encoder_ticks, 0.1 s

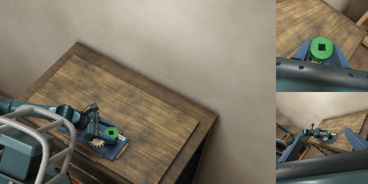R joints 7 53 30 134 -63 67 2, 351 -213 344, 43 89 -17, 80 -46 -40, 110. L joints 20 60 -36 131 -137 46 21, 450 160 98, 65 -50 -57, -62 -79 -1, 54. Torso joints 452. Base. Camera -156 -598 1589, 43 45 -78, 77 -64 6
2123,2647,2387,3570,1330,2808,2067,110,2275,2733,1643,3539,494,2572,2283,54,452,0,0,2048

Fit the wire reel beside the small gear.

2123,2647,2387,3570,1330,2808,2067,110,2261,2728,1639,3530,480,2558,2279,45,452,0,0,2048
